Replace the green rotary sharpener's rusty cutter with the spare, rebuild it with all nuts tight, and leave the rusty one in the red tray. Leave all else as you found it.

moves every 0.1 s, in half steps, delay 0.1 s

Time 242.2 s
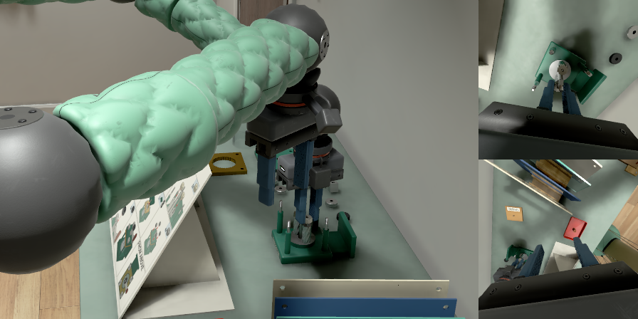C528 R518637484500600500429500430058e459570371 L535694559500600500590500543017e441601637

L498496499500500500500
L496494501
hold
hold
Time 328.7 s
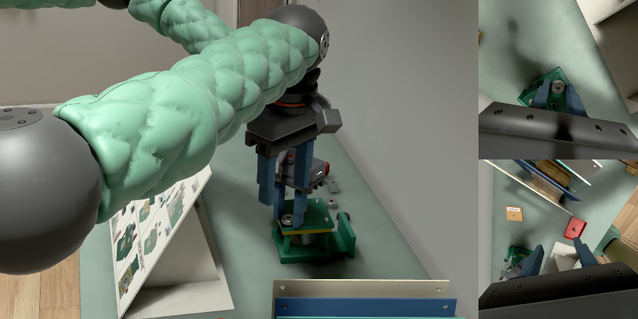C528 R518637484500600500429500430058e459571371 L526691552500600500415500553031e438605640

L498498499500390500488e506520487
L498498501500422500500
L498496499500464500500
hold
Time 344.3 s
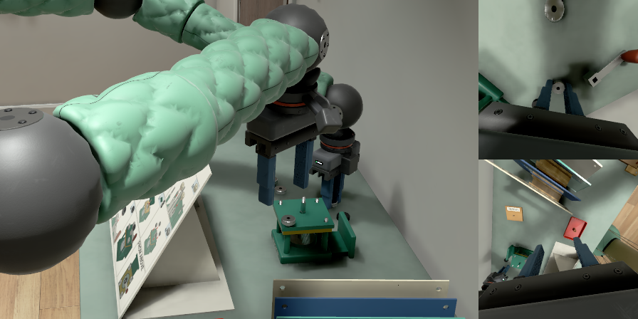C528 R518637484500600500429500430058e459571371 L551711602500600500565500576023e437610640

hold
L495488490501478498500
L491476481501456498500
L488462471500428500500e513492485
L484452464500410500500e515484486
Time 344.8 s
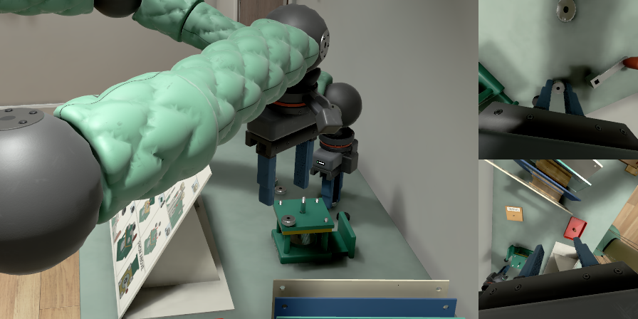C528 R518637484500600500429500430058e459571371 L551709601500600500553500585023e437609641

L484448457500398500500e512482487
L482448457500396500500e512486487
L484446456498394499500e512488487
L484448457498396499500e512488487
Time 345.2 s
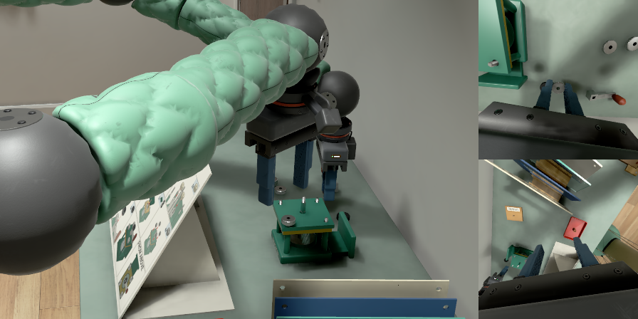C528 R518637484500600500429500430058e459571371 L548700593500600501488499599023e437603642

L484448457499396502500e513486483
L483450459499396502500e513486483
L483448459500396500500e516486482
L484448457500394500500e513486483
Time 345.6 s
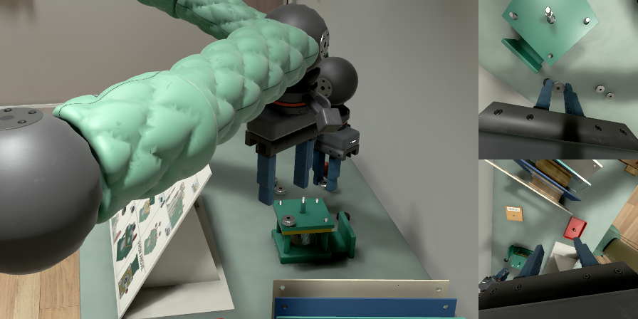C528 R518637484500600500429500430058e459571371 L545690585500600500424500565023e437598643

L484452462500402500500e513488483
L485460466500418500500e513494483
L487466473500430500500e513498483
L490476476500440500500e514500481
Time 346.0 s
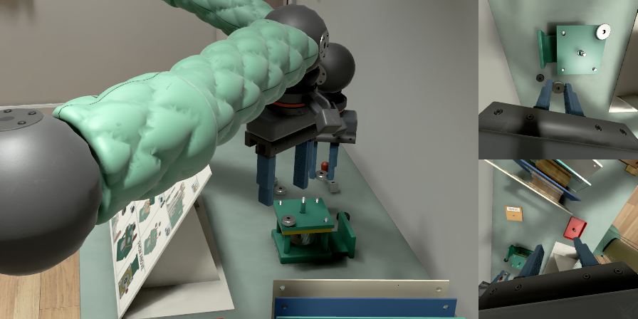C528 R518637484500600500429500430058e459571371 L542681577500600500400500502023e437593643

L492492479500448500500e517508478
L493518483500462500500e518520476
L495536490500478500500e518528476
L495540496
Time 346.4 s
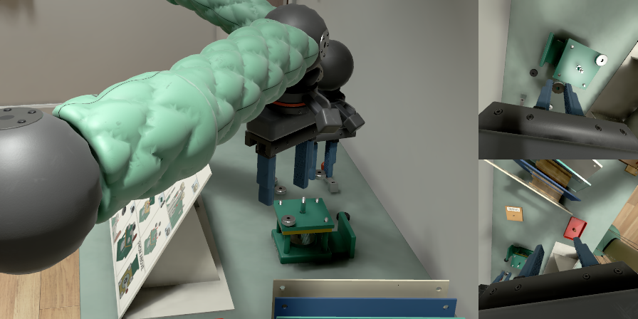C528 R518637484500600500429500430058e459571371 L541680573500600500406500466023e438592642

L496530499500498500500
hold
hold
hold
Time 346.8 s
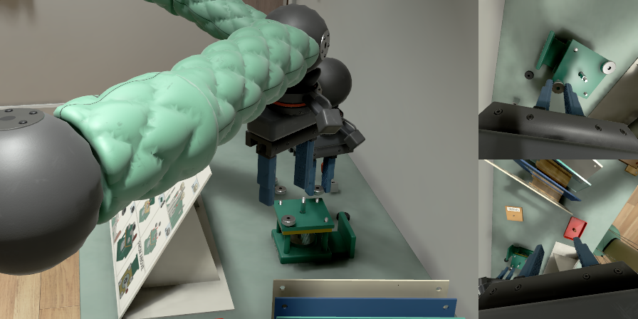C528 R518637484500600500429500430058e459571371 L540687573500600500408500462023e438596641

hold
hold
hold
L498498499
hold
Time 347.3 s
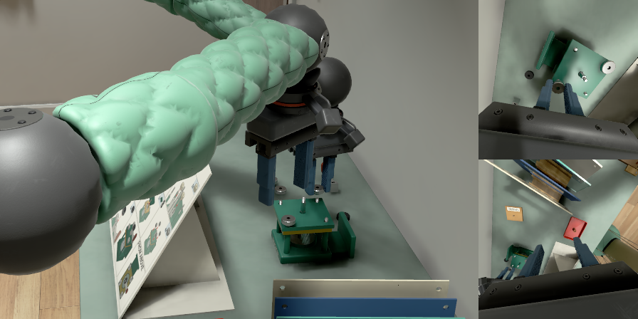C528 R518637484500600500429500430058e459571371 L540687573500600500408500462023e438595641

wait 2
L499498498
L499502498
L499506498
L498506499
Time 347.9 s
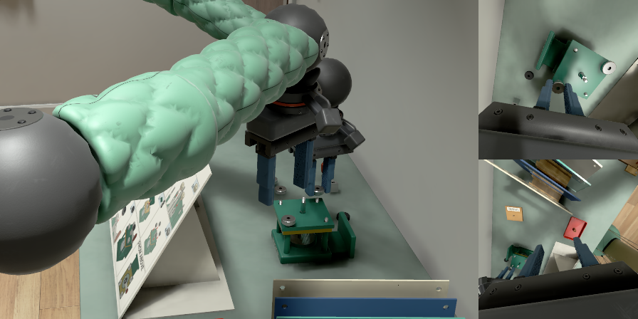C528 R518637484500600500429500430058e459571371 L540687572500600500408500462023e438596641

L498506499
L498506499
L496506499
L496506499
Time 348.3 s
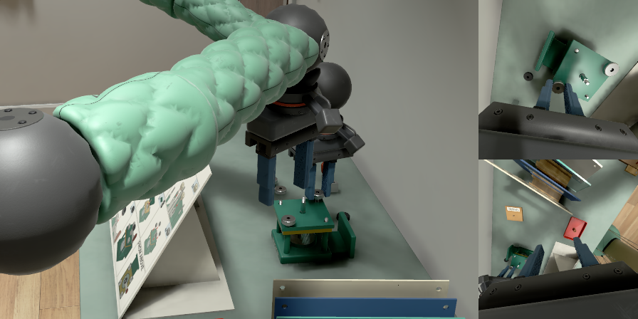C528 R518637484500600500429500430058e459571371 L540689572500600500408500462023e439597641

L498506501
hold
L496496499
hold
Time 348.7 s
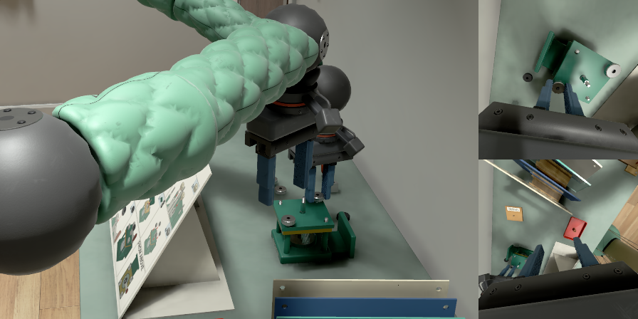C528 R518637484500600500429500430058e459571371 L540690572500600500408500462023e439598641

L496496499500500500500
hold
hold
hold
L496496501500544500504
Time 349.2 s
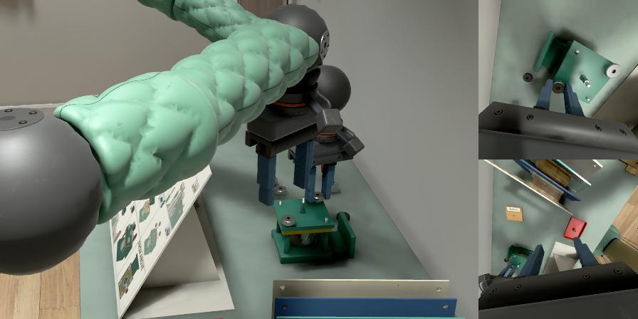C528 R518637484500600500429500430058e459571371 L540690572500600500408500462023e439598641

L496498501500590500500e511514484
L496498501500614500500
L496498501500616500500e514510481
L496498501500616500500
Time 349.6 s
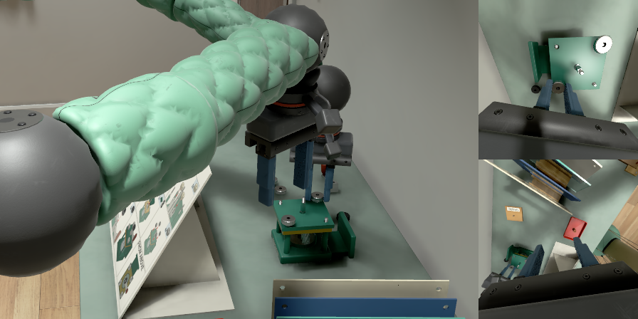C528 R518637484500600500429500430058e459571371 L540690572500600500402500521023e438598641

L496498501500616500500e514508481
L496498501500616500500
L496498501500614500500
L496498501500618500500e511514484
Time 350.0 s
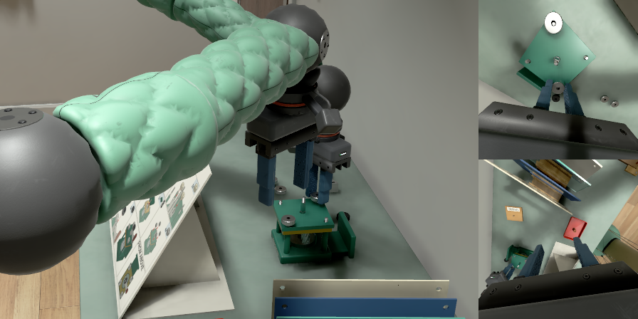C528 R518637484500600500429500430058e459571371 L540690572500600500448500585023e438598641

L495498503500618500500
L496498501500614500500e514506481
L496498501502614501500
L498498501502616501500
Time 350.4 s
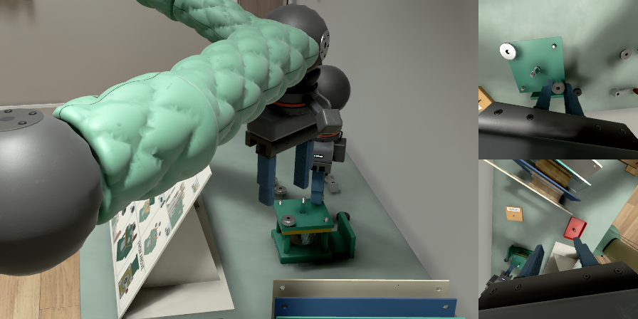C528 R518637484500600500429500430058e459571371 L540690572500600500526500596023e438598641

L498498501500618500500e508512486
L498498501500616500500
L498498501500616500500e514508481
L498498501502614501500
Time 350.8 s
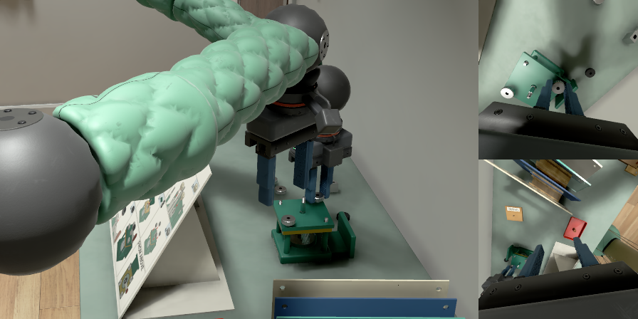C528 R518637484500600500429500430058e459571371 L540690573500600500584500555023e438598641

L498498501502616499500e514508481
L498498501500616500500
L498498501500616500500e511510484
L498498501500614500500
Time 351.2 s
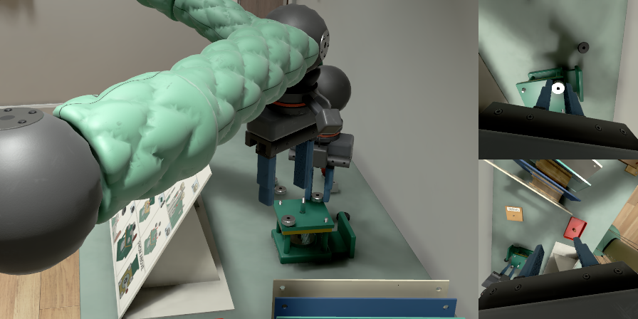C528 R518637484500600500429500430058e459570371 L540690573500600500594500467023e439598641

L498498501500616500500e514510481
L498498501500616500500
L498498501501612498510e511510484
L496498501501576498508
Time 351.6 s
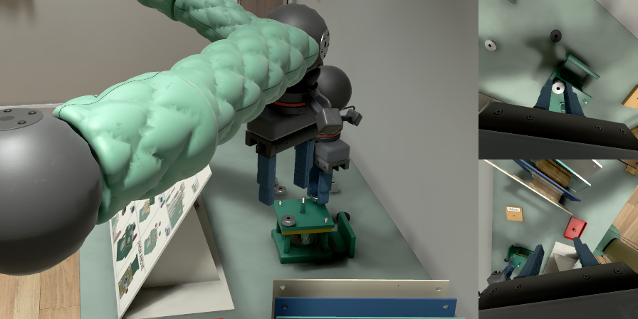C528 R518637484500600500429500430058e459571371 L541690572500600500541500409023e439598641

L496496501
L496496501500472500500
L498496499500420500500e511508483
L498496499500390500500
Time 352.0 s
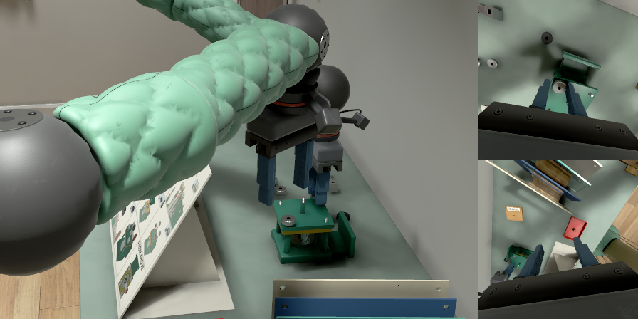C528 R518637484500600500429500430058e459571371 L540690573500600500525500403031e438598641

L499494498500384500500e514506481
L496498499500384500500
L499496498500386500500
L498496499500384500500e514512481
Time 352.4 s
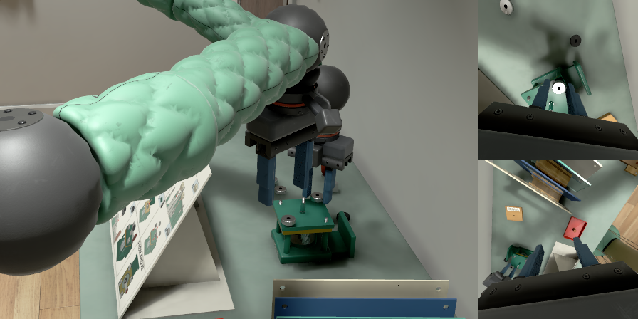C528 R518637484500600500429500430058e459571371 L540690573500600500591500458031e438598641

L498496499500384500500
L498496499500384500500e514508481
L496498499500388500500
L498496499500386500500e514508481
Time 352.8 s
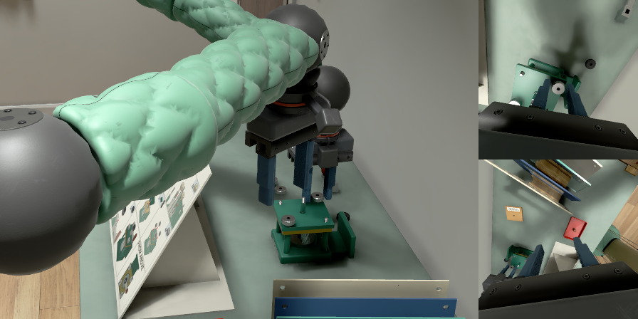C528 R518637484500600500429500430058e459571371 L540691573500600500596500528031e438598641

L498496499500386500500
L498496499500384500500e514510481
L496498499500384500500
L498496499500384500500e514510481
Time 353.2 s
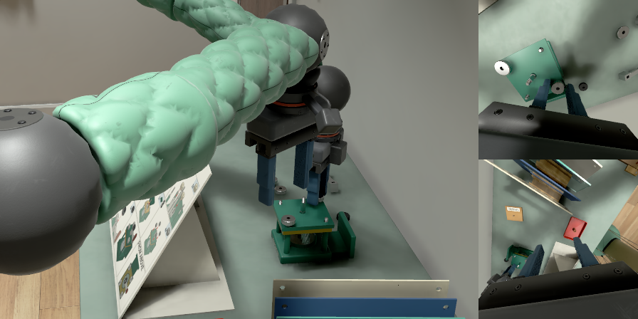C528 R518637484500600500429500430058e459571371 L540691573500600500536500593031e438598641

L498496499500384500500
L498496499500384500500e514510481
L496498499500386500500
L499496498501386498500e508510486
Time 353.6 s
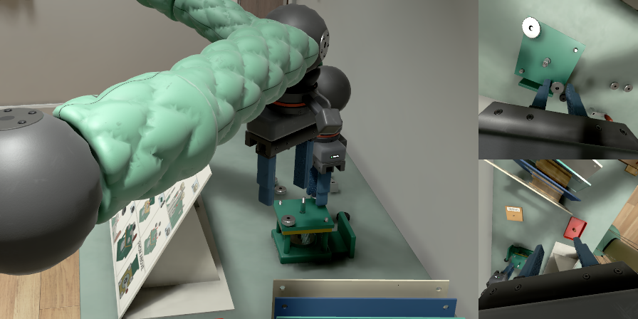C528 R518637484500600500429500430058e459571371 L540691573499600500465500594031e439598641

L498496499501384498500
L498496499500386500500e514508481
L498496499500386500500
L499496498500384500500e511510483
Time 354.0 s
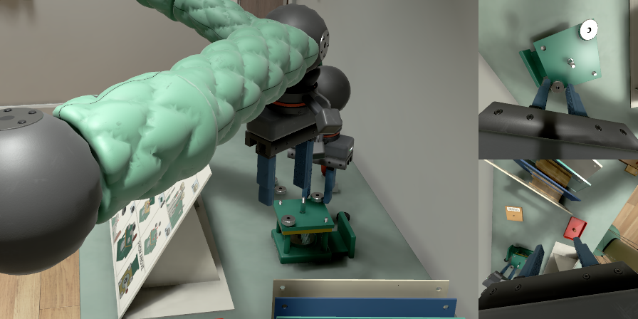C528 R518637484500600500429500430058e459571371 L540691573500600500405500530031e438598641

L496498499500386500488
L498496499500414500500
L498496499501458498500
Le511506484
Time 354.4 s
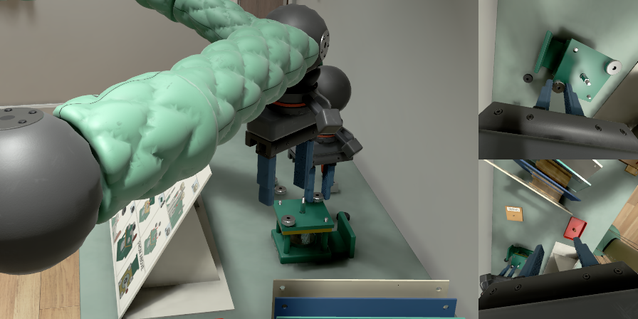C528 R518637484500600500429500430058e459571371 L540690573500600500406500466024e438599641

hold
L498496499500530500494
L498498499500572500500e514510481
L498498499500604500500
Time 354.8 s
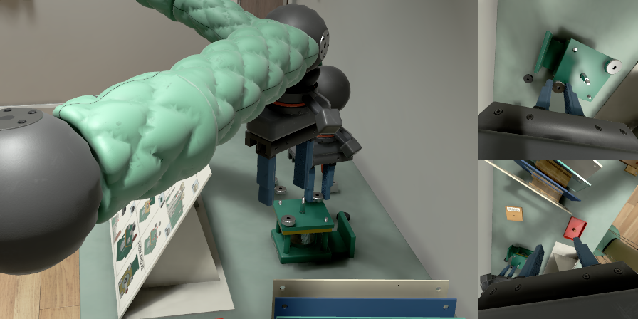C528 R518637484500600500429500430058e459571371 L540690573500600500403500474023e438598641

L498498499500614500500e514510481
L498498499500614500500
L496498499500616500500e511510484
L496498499500614500500
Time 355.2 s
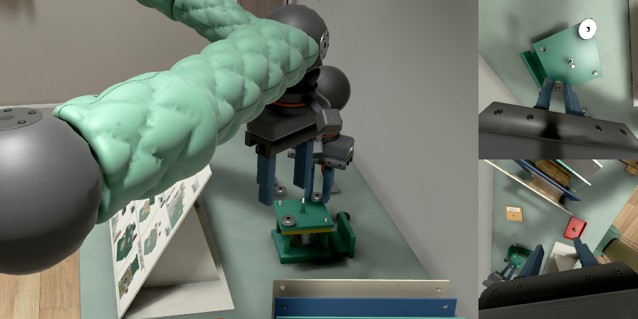C528 R518637484500600500429500430058e459571371 L540690573500600500410500543023e438598641

L496498499500614500500e514510481
L496498501500614500500
L496498501500616500500
L496498501502616501500e514512481
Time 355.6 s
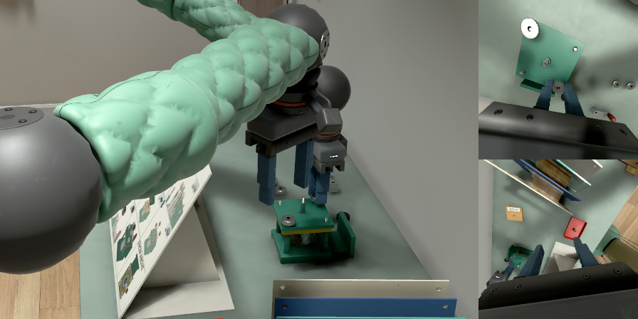C528 R518637484500600500429500430058e459570371 L540690572500600500479500598023e438598641

L496498501502614501500
L496498501500612500500e516508480
L496498501500616500500
L496498501502614501500
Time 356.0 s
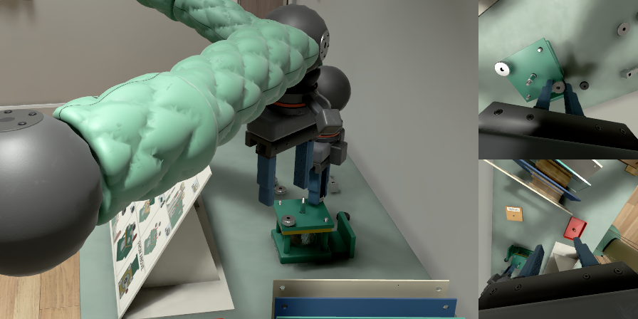C528 R518637484500600500429500430058e459571371 L540690572500600500548500588023e438598641

L496498501502616501500e511510483
L498498501500614500500
L498498501500616500500e514508481
L498498501500616500500
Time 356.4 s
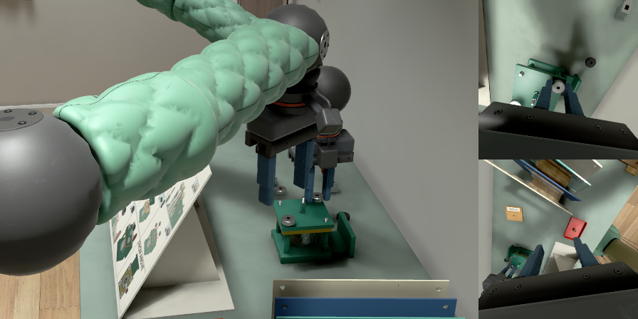C528 R518637484500600500429500430058e459571371 L540691572500600500599500516023e439598641

L498498501501616498500e511510484
L498498501501614498500
L498498501500616500500e514508481
L498498501500612500500
